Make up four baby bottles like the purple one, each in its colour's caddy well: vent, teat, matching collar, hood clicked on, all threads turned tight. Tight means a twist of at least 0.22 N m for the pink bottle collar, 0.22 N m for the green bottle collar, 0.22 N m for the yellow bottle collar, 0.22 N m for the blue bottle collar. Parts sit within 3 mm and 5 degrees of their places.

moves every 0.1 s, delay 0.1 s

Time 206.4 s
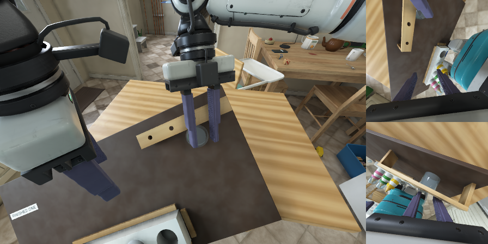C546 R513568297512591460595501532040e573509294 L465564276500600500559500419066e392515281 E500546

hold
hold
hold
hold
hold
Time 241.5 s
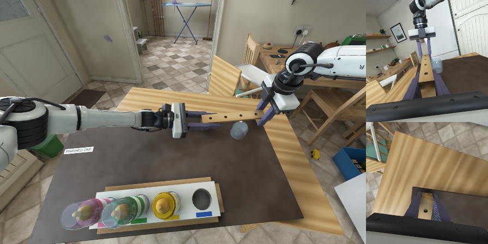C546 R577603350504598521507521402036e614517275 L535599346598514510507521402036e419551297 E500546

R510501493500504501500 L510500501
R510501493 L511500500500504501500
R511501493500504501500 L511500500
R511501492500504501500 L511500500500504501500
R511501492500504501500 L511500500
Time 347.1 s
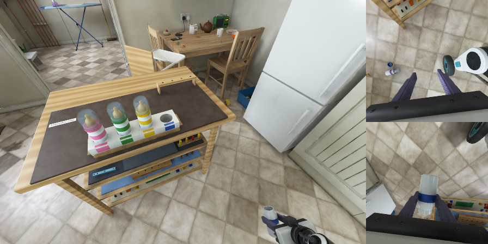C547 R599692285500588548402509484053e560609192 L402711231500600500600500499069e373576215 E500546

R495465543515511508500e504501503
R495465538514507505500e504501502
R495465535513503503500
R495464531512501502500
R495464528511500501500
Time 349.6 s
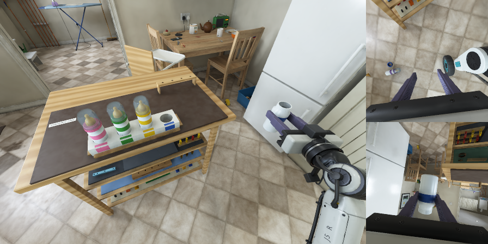C547 R584586342501521598400500501053e559615219 L402711231500600500600500499069e373576215 E500546

R499496501
hold
hold
hold
B501500503
B501500512
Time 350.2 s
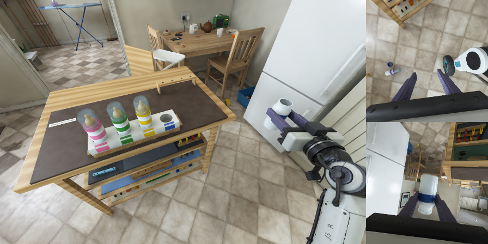C547 R584584343501520598400500501053e560615221 L402711231500600500600500499069e372576216 E500546

B500500524
B499500536
R499499500 L500500499 B500500548
B500500558
R499500501 B500500565
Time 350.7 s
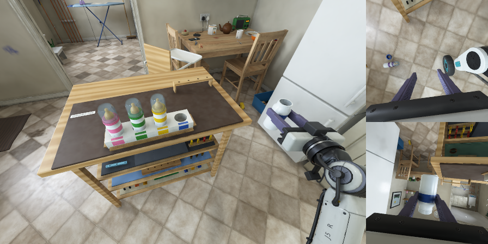C547 R584584343501520598400500501053e560615221 L402710231500600500600500499069e372576215 E500546

B500500571
L500500499 B500500575
R499500500500499500500 B500500576
B500500575
B500500572
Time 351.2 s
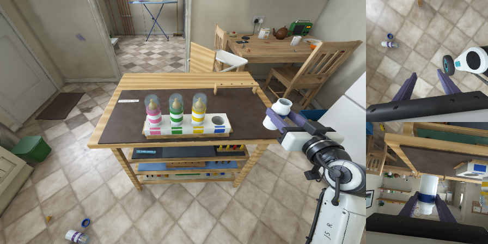C547 R584584343500520598400500500053e560615219 L402711230500600500600500499069e373576219 E500546

B500500567
R501500500 B500500559
B500500550
B500500540
R501500499 L500500501 B500500529
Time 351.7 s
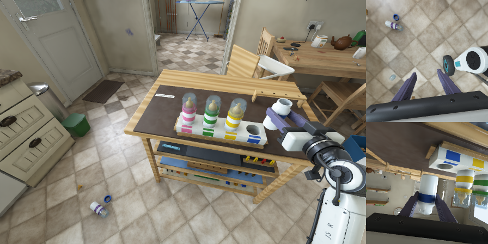C547 R584584343500520598400500500053e560615220 L402710230500600500600500499069e373576217 E500546

B500500516
R501500499 L500500501
hold
hold
hold
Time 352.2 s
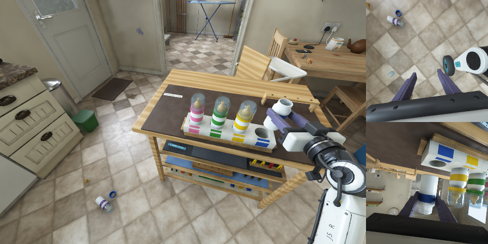C547 R584584343500520598400500500053e561615220 L402711231500600500600500499069e372576215 E500546

R500500500500501500500
hold
hold
hold
R499501500
R497503500
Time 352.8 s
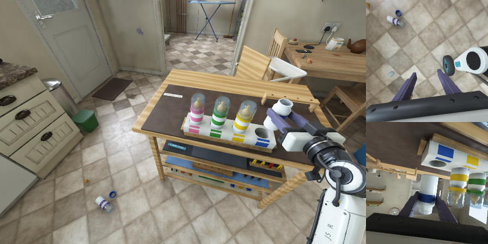C547 R584584343501520598400500501053e560615221 L402711231500600500600500499069e372576215 E500546

R494506499e498500493
R492508499e499499490
R492509499e501499489
R493510500e502499489
R496510500e502499491
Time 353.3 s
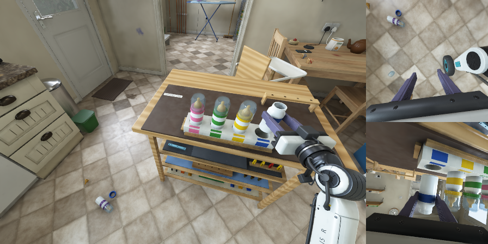C547 R581588342501520598400500501053e559615217 L402711231500600500600500499069e373576215 E500546

R499509500
R501507500
R500504500
R500502500
hold
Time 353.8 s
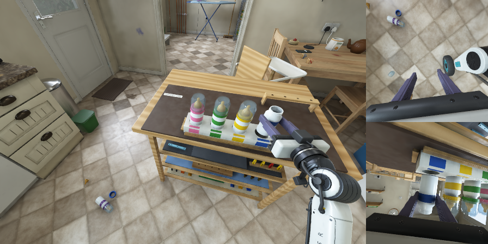C547 R580592342501520598400500501053e560614213 L402711231500600500600500499069e372576215 E500546

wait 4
R500500499
hold
hold
hold
R500501500
R500503500
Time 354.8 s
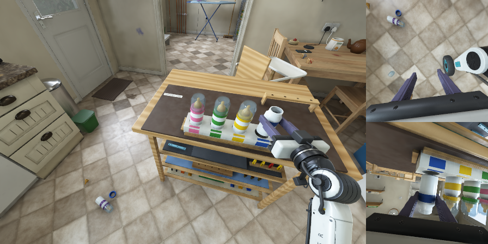C547 R580592342501520598400500501053e559614213 L402711231500600500600500499069e373576215 E500546

R500505500
R500506500
R500506500
R500505500
R500505500
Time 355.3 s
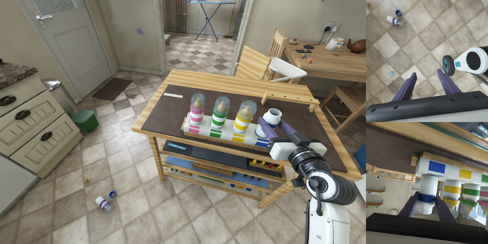C547 R580595342501520598400500501053e559614211 L402711231500600500600500499069e373576215 E500546

R500505500
R500506500
R500506500
R500505500
R500505500
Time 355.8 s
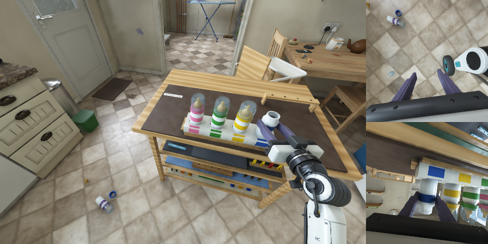C547 R580598342501520598400500501053e560614210 L402711231500600500600500499069e373576215 E500546

R499506500
R499506500
R500505500
R500505500
R500505500
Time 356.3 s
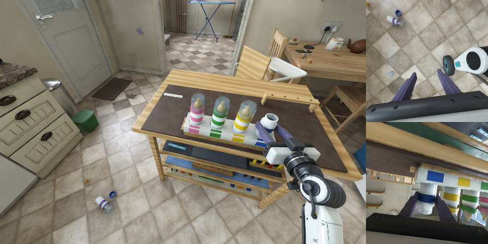C547 R580601342501520598400500501053e560614209 L402711231500600500600500499069e373576215 E500546

R500506500
R500505499
hold
R500500500
hold
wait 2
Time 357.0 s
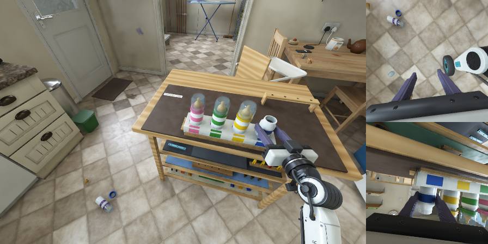C547 R580603342501520598400500501053e560613207 L402711231500600500600500499069e373576215 E500546

R500500500500500500517
hold
hold
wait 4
R500500497
R500499494
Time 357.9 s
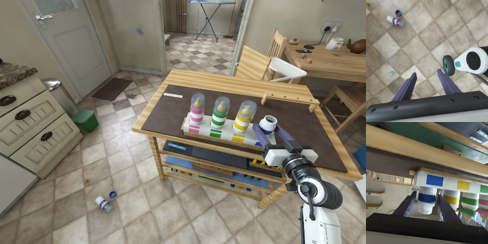C547 R580603342501520598400500501070e560613207 L402711231500600500600500499069e373576215 E500546

R500497488
R500495484
R500492484
R500489486
R500486489
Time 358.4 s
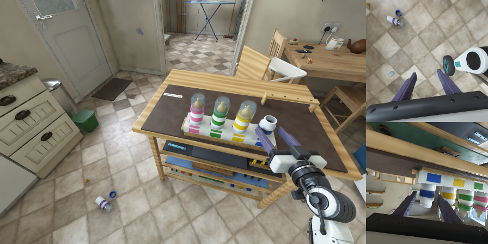C547 R580600334501520598400500501070e559612200 L402711231500600500600500499069e373576215 E500546

R500484491
R500486493
R500490495
hold
R500498500
